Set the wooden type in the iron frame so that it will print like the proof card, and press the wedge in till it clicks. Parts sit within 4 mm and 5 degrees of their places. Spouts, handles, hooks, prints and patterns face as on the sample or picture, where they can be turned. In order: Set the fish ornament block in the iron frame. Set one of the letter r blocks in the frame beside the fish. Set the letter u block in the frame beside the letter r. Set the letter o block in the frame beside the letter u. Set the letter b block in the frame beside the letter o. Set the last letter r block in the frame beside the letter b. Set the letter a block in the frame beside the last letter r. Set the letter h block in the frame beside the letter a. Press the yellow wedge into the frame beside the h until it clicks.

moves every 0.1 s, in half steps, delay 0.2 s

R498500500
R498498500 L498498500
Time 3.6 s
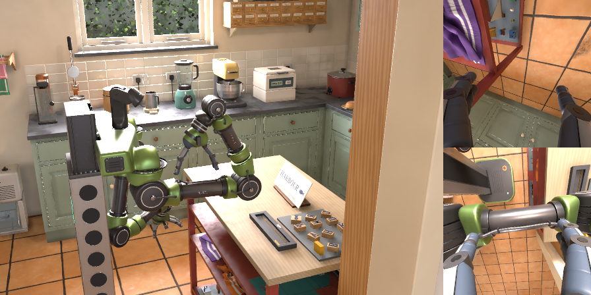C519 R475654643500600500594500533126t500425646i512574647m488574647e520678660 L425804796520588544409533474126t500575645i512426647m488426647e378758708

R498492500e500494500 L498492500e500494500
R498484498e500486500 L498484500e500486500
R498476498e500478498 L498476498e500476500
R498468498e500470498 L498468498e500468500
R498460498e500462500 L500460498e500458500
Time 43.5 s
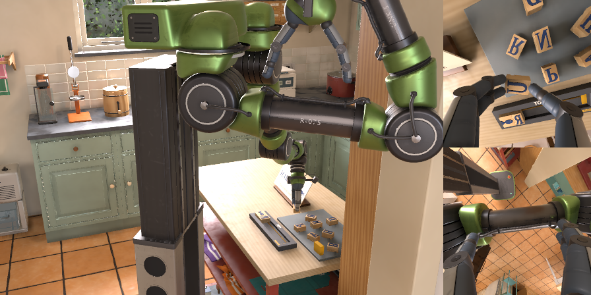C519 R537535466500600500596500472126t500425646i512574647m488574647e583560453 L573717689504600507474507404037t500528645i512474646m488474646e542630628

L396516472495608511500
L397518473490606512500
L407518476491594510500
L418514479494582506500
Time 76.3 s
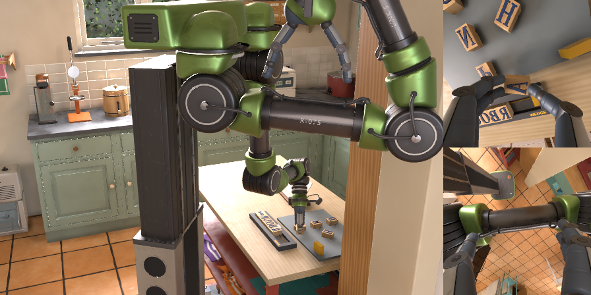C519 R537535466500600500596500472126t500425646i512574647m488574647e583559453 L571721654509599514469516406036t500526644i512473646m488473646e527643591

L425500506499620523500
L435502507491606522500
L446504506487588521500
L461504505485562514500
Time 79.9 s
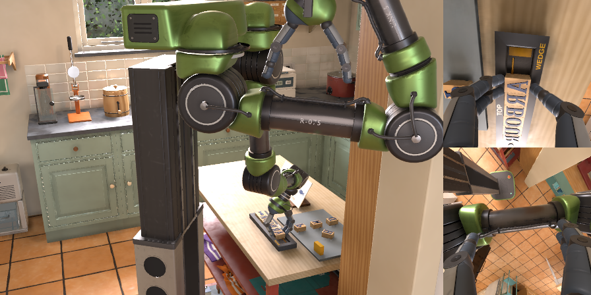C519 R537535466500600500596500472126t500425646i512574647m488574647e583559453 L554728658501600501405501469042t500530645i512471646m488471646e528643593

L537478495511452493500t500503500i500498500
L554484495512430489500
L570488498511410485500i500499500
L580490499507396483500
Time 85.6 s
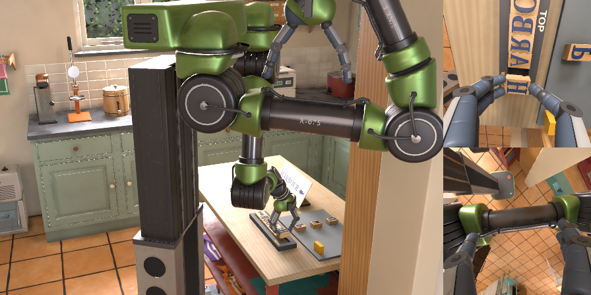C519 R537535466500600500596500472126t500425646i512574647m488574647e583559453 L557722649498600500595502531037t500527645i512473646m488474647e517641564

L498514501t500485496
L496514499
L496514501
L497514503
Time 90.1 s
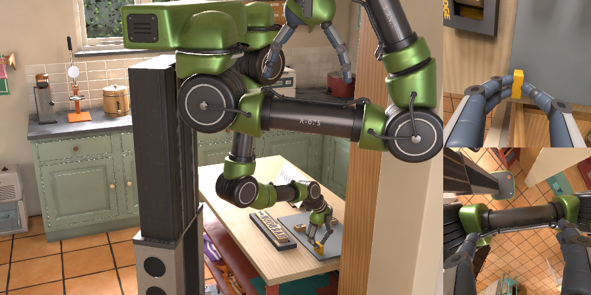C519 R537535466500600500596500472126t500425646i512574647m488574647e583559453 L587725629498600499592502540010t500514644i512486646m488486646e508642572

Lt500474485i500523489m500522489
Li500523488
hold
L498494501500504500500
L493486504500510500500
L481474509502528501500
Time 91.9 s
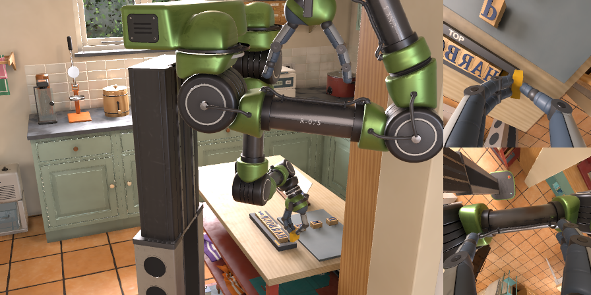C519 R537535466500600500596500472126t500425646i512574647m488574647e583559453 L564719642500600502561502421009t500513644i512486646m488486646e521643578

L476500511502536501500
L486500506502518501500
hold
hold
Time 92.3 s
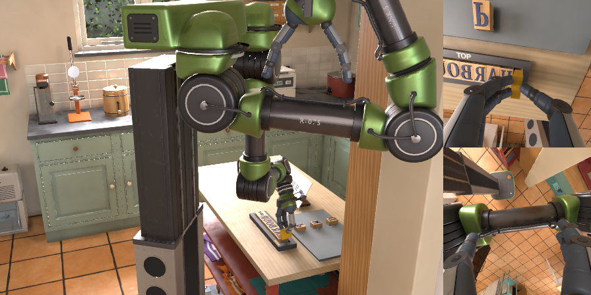C519 R537535466500600500596500472126t500425646i512574647m488574647e583559453 L558719645501600503534502406009t500513644i512486646m488486646e522644582

Lt500474486i500524488m500523488
hold
hold
L499500496
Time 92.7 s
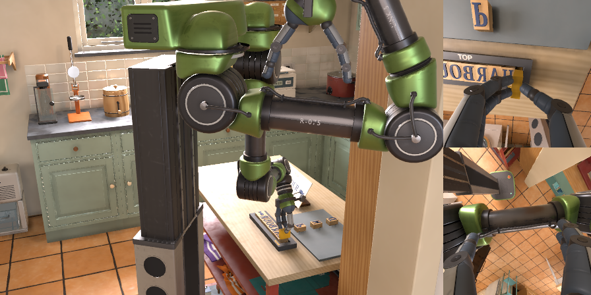C519 R537535466500600500596500472126t500425646i512574647m488574647e583559453 L558719645500600503532503405009t500513644i512487646m488486646e522644582

L500500492503498503500
L501502490503496503500
L500506492503496503500
L501510496503496503500
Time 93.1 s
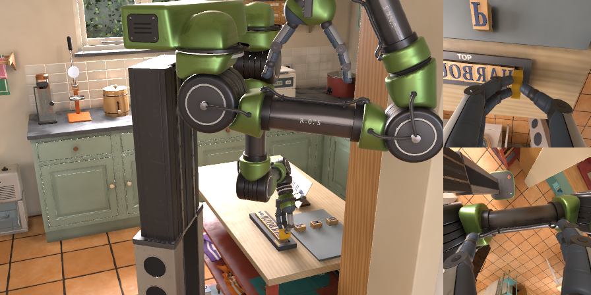C519 R537535466500600500596500472126t500425646i512574647m488574647e583559453 L558719645499600504532504405009t500513644i512487646m488486646e522644581

L501514498
L500516500
L498514501
L497512503
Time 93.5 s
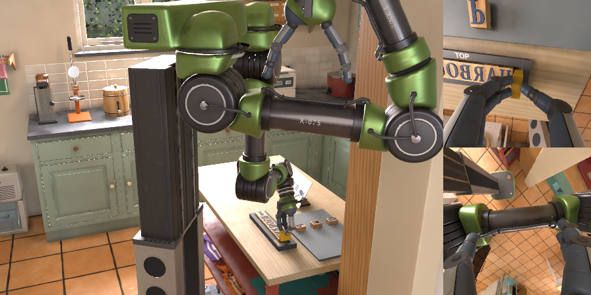C519 R537535466500600500596500472126t500425646i512574647m488574647e583559453 L558721644498600505534506406009t500513644i512487646m488486646e522644580

L497510503
L498510501
L498512501
L498512501
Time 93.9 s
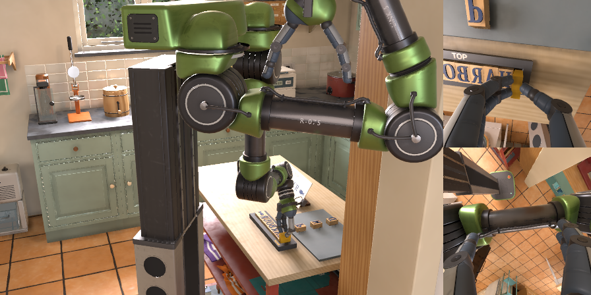C519 R537535466500600500596500472126t500425646i512574647m488574647e583559453 L558723645498600505534506406009t500513644i512487646m488486646e522644581

L498512499
hold
hold
hold
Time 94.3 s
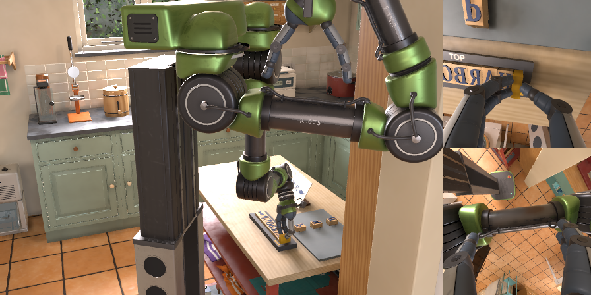C519 R537535466500600500596500472126t500425646i512574647m488574647e583559453 L558725645498600505534506406009t500513644i512487646m488486646e522644582

hold
L498504499
L498510499
L498516499t500475487
L496522499
L496530499
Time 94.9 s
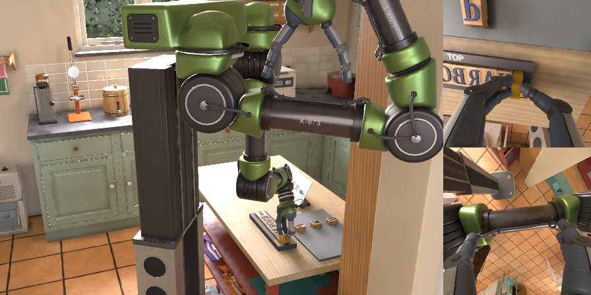C519 R537535466500600500596500472126t500425646i512574647m488574647e583559453 L558725645498600506534506406009t500513644i512487646m488486645e522643582

L496534499t500473484i500523489m500522490
L498536499
L498538499
L498538501
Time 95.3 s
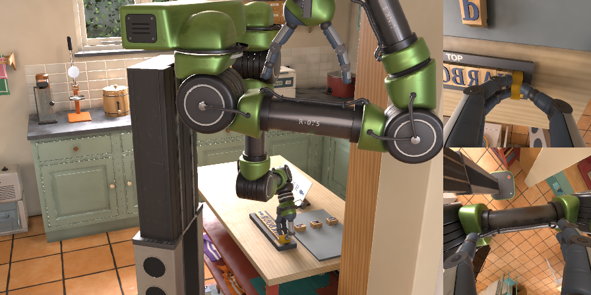C519 R536535465500600500596500472126t500425646i512574647m488574647e583560453 L558726645498600506534506406009t500512642i512486645m488485645e523643583

L498534501t500476487
L497522503
L498508501
L498500501
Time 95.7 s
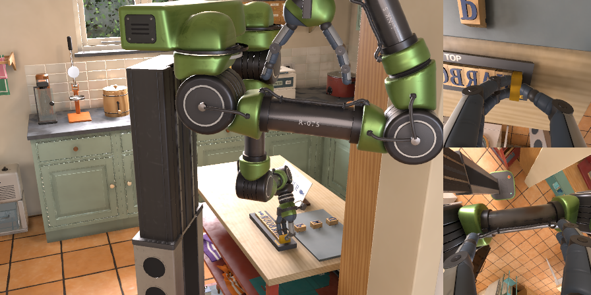C519 R536535465500600500596500472126t500425646i512574647m488574647e583560454 L558727644498600507534507406009t500511641i512485645m488485645e523643583

L496492501
L496490501
L496490501
L498490501
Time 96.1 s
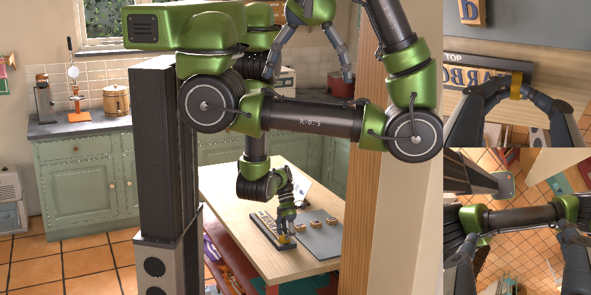C519 R537535466500600500596500472126t500425646i512574647m488574647e583560453 L558726645498600506534506406009t500512642i512486646m488485646e522644582

hold
hold
Lt500473485i500523489
hold
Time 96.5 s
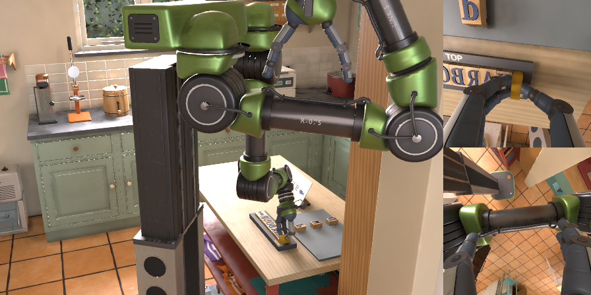C519 R537535466500600500596500472126t500425646i512574647m488574647e583559453 L558726645498600505534506406009t500512643i512486646m488485646e522644582

hold
Lt500486494i500512496m500512496
L498494499t500501500i500501500m500501500
Lt500502500i500499500m500499500
L496494499t500502499i500498499m500497499
L496490499t500502499i500496499m500496499
L497484497t500498500i500500499m500500499
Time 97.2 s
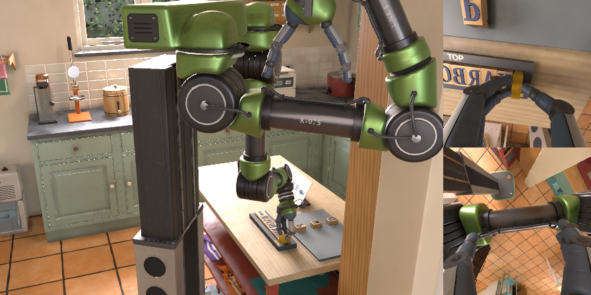C519 R537535466500600500596500472126t500425646i512574647m488574647e583559453 L558725645498600506534506406014t500516643i512484646m488484646e522643582

L497468497503500497500t500508501i500491500m500492500
L494454492507500496500t500519502i500483501m500484501
L489434482515500492500t500521502i500480501m500481501
L482422471521500487500t500516501
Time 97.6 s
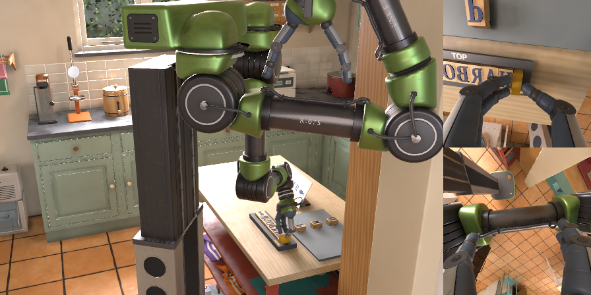C519 R537535466500600500596500472126t500425646i512574647m488574647e583559453 L558720644499600508534508406036t500527644i512473646m488473646e521643580

L473416458523500486500m500492500
L468416448523500486500
L466426446520500489500t500502501
L468438448516500490500
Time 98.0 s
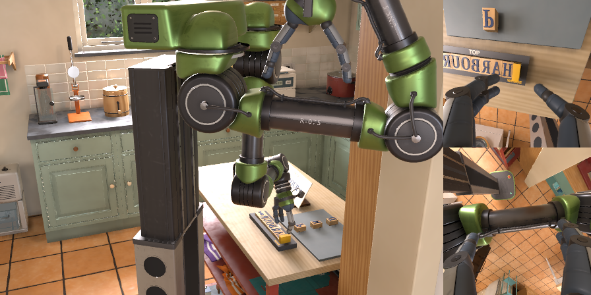C519 R537535466500600500596500472126t500425646i512574647m488574647e583559453 L555709640505598518535515407058t500538645i512463647m488463647e517642566

L475458459
L482474471
L488486484
hold
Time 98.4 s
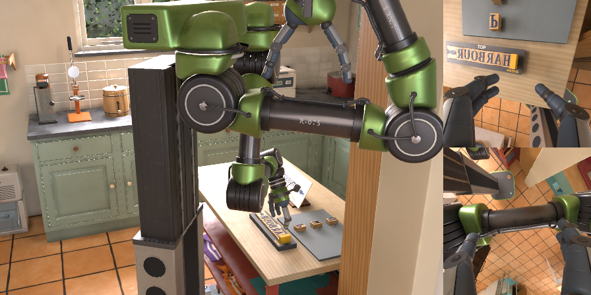C519 R537535466500600500596500472126t500425646i512574647m488574647e583559453 L551701633509597525535520409059t500539646i512463647m488462647e514638553

L496498499
hold
hold
hold
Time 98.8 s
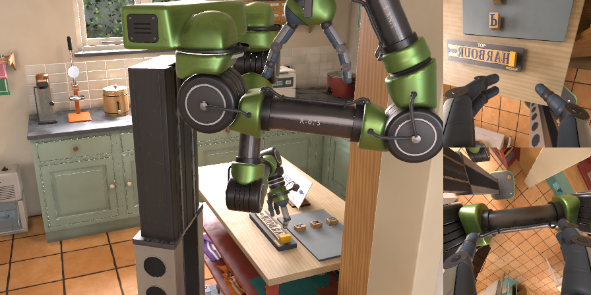C519 R537535466500600500596500472126t500425646i512574647m488574647e583559453 L550701632509597524535520409059t500539646i512462647m488462647e513638552

hold
hold
hold
hold
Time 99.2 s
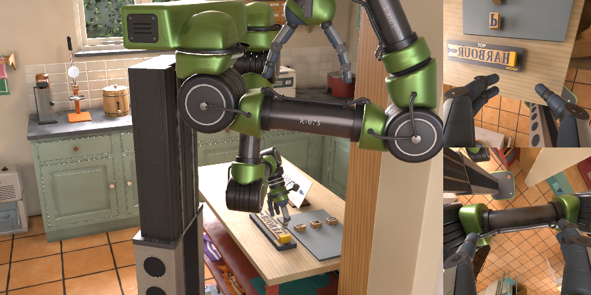C519 R537535466500600500596500472126t500425646i512574647m488574647e583559453 L551701632509597524535520409059t500539646i512462647m488462647e513638552

hold
hold
hold
hold
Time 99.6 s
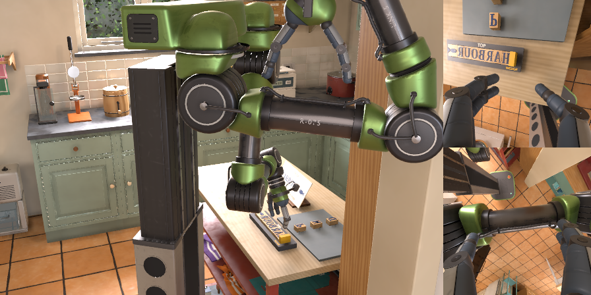C519 R537535466500600500596500472126t500425646i512574647m488574647e583559453 L551701632509597524535520409059t500539646i512462647m488462647e513638552

done
